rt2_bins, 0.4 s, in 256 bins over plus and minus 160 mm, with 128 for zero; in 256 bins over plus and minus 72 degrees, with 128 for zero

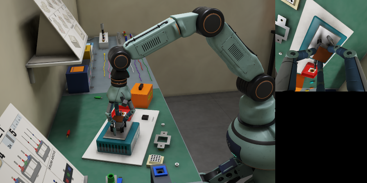R 553 62 929, 7 -2 -100, 94 -33 7, 39, tips 0 -23 144, 27 13 146, -27 12 146. Base. Camera 558 987 1469, -8 -90 -42, -99 11 -4

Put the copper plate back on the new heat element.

0 128 128 113 128 128 128 211 128 128 128 128 128 128 129 128 128 128 128 128
